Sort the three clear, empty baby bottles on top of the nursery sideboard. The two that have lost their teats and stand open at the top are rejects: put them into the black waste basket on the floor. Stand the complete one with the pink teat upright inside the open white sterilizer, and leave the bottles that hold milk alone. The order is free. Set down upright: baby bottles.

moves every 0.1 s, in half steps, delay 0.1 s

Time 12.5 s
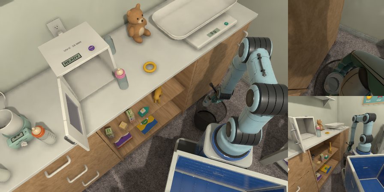C560 R598830421453588500571537560049t518522647i525589649m504589649r485584645l468586630e604661390

R501544502
R499570504
R499598503
R499620504
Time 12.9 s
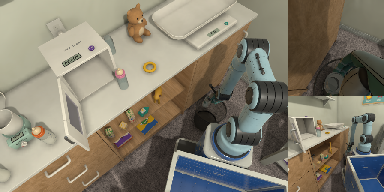C560 R598836422453588500571537560049t518522647i525589649m504589649r485584645l468586630e605667393

R499634504
R501642502
R500644500
R500644500502502499500
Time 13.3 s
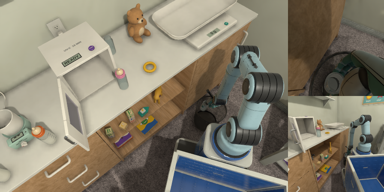C560 R598857423453588500570538560049t518522647i525589649m504589649r485584645l468586630e606688402

R500644500
R499644498
R501636497
R501624497
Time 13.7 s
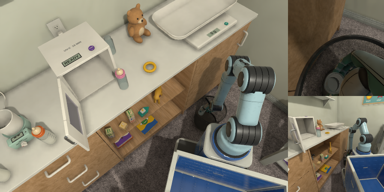C560 R598881423452588500570538560049t518522647i525589649m504589649r485584645l468586630e606712406

R502604499
R500582500
R500560500
R500542500
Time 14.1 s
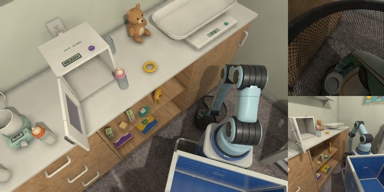C560 R598900423453588500570538560049t518522647i525589649m504589649r485584645l468586630e606731407

R501528502
R500518500
R500510500
hold
